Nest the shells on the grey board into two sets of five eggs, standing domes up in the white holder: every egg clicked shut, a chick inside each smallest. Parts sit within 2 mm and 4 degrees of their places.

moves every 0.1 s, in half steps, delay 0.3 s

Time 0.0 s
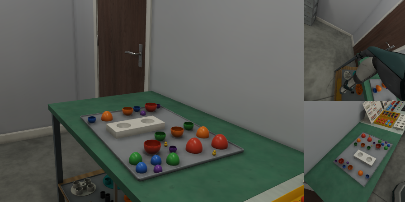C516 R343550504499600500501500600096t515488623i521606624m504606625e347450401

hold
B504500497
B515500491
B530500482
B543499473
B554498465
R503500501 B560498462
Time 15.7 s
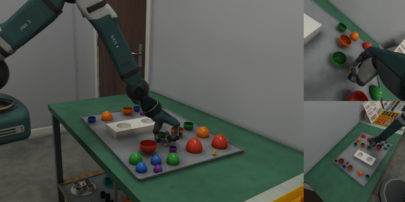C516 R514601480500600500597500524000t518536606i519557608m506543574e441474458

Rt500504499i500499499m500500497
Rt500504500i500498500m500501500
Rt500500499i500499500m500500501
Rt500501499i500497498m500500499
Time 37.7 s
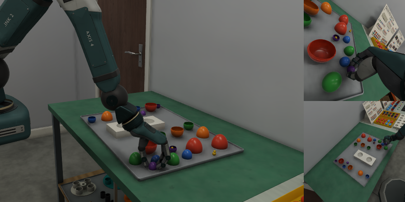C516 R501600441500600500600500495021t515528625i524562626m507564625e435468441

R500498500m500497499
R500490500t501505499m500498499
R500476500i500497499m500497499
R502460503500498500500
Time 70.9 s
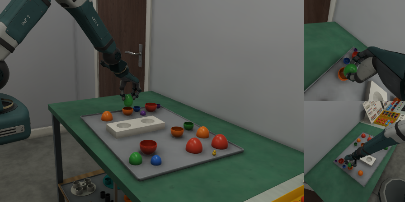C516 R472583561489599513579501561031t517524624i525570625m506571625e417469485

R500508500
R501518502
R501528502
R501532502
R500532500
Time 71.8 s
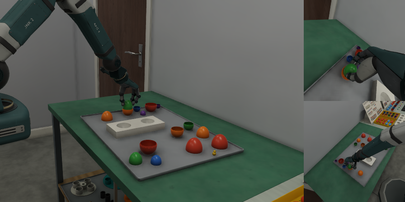C516 R471591561489599513579501561031t517524624i525570625m506571625e420473489

hold
hold
hold
Rt501513497i499493498m500494498
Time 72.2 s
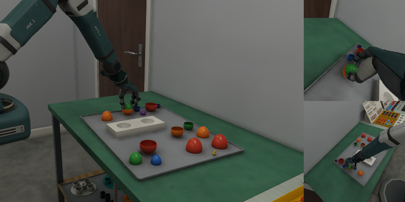C516 R471592561489599513579501561031t516524624i524570625m506571625e420474490

Rt501500500i500499500m500499500
Rt500498500i500502500m500502500
Rt500497500i500504500m500504500
Rt500493500i500508500m500508500
Ri499507500m500508500
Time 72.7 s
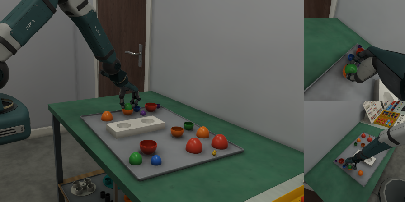C516 R471592561489599513579501561034t516522625i525570625m506572625e420474490

Rt500496500i499504500m501502500
hold
R500492500
R500480500
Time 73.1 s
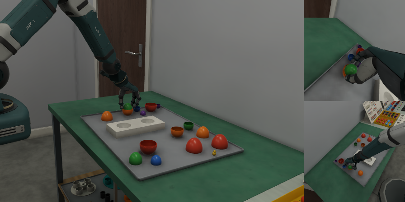C516 R471593561489599513579501561048t516516625i524578625m506580625e420474490

R494466494499498498500
R482456486499496498500
R463458471495490496500
R443472458490480492500
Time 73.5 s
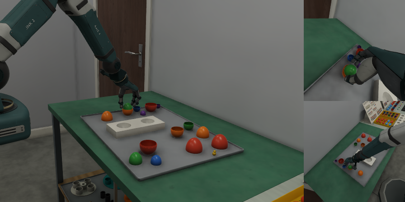C516 R471590561489599513579500561048t516515625i524578625m507578625e419472488

R434488451488472489500
R435498453487470487500
R440508457488474489500
R448518462491480494500
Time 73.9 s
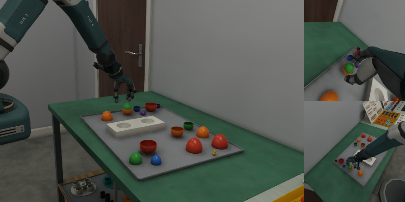C516 R461583553494600507570499571048t516515625i524578625m507578625e412464481

R460524471495488496500
R478524483
R490518495
R497508499498500501500
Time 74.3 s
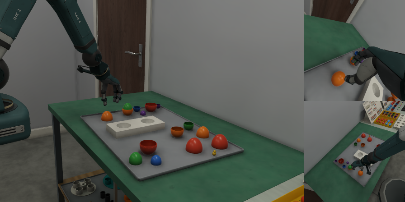C516 R452585545500600501560500580048t516515625i524578625m507578625e407461478

hold
hold
hold
R500510500t499496500i500504500m500504500
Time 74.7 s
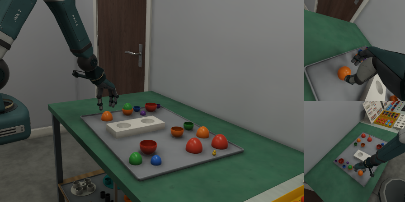C516 R450588544500600500558500581048t516515625i524578625m507578625e408462479

R500520500
R500532500i500503500
R500540500t500499500
R498540501
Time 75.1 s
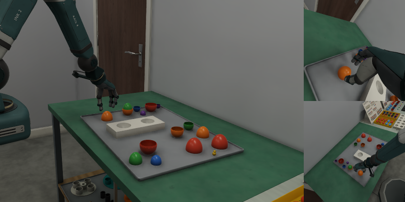C516 R450590543500600500558500581053t515513625i524581625m507580625e409463480

R500532500
R500520500
R499512498
hold
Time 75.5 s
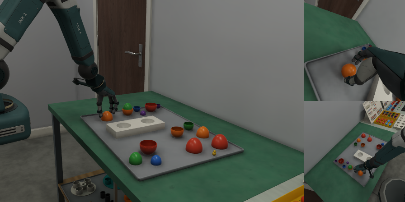C516 R450597544500600500558500581055t515512625i524582625m507582625e412467485

R500502500
hold
hold
Rt500505500i500495500m500495500
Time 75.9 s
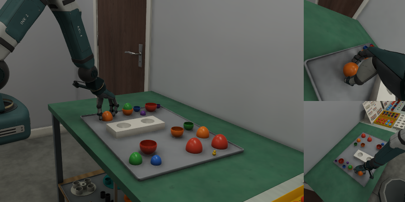C516 R450599544500600500558500581055t515512625i524582625m507582625e413468486

hold
Rt500505500i500495500m500495500
Rt500504500i500495500m500495500
Rt500504500i500495500
Rt500500499i500499500m499500500
Rt500505499i500499499m500499499
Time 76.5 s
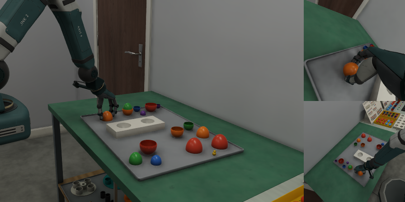C516 R450599544500600500558500581046t515516625i524577626m507577625e413468486

Rt501509499i500497499m500498499
R500498500t501511499i499495499m500496499
R500490500
R500480500t500510498i499494499m500494499
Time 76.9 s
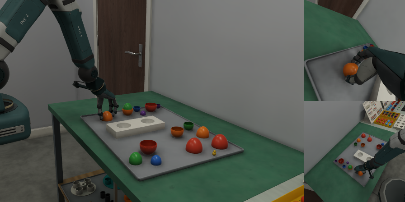C516 R450599544500600500558500581043t515517624i524575625m506576625e413468486

R501462502
R509444506
R527432521500502500500
R547432537500504500500
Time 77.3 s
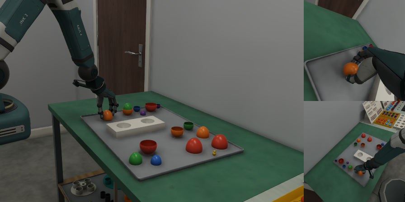C516 R450596544500600500558500581041t515519624i523574625m506575625e411465483

R564452554500504500500
R575478559500504500500
R570496555500504500500
R555502543
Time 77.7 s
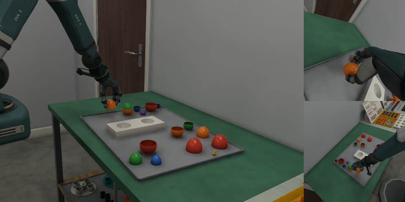C516 R456583549500600500560500580040t515519624i523574625m507574625e410463480

R537504529502502499500
R524508516
R511506507
hold
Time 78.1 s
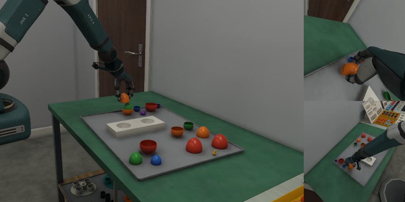C516 R469582560500600499562501579040t515519624i523574625m507574625e416469486

hold
hold
R500508500
R500516500
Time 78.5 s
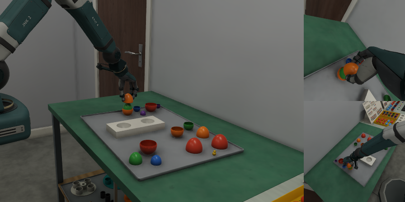C516 R471583562500600500562500578040t515519624i523574625m507574625e417470486

R500526500
R502532499
R502532499
R500526500
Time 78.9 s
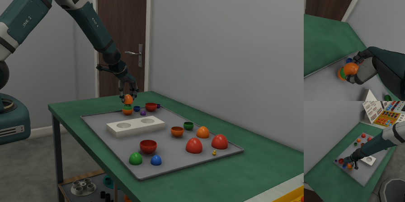C516 R471585562500600500562500578041t515519624i524574625m507574625e418471488

R500516500
R500510500t502511499i500495500
hold
hold
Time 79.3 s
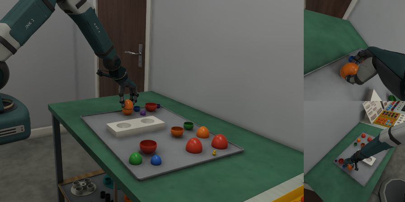C516 R471591562500600500562500578042t515518624i524574625m507575625e419474490

hold
R500508500t501514498i499493499m500494499
R499514498t502523495i499489498m499490497
R499518498t502527493i498487497m499488496
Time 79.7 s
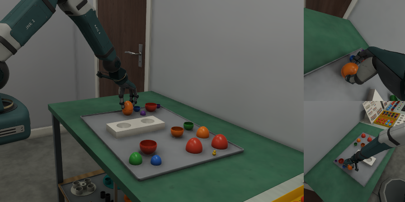C516 R471592562500600500562500578042t515517624i524574626m507575625e420474490

R500524500t502528493i498486497m499487496
R500526500
R501528497m500488497
R501528497
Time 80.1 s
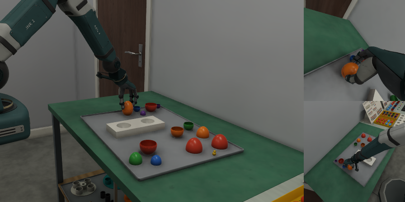C516 R471592562501600501562499578041t515518624i524573625m506574624e420474491

hold
hold
R501510497
R499496498
R500484500
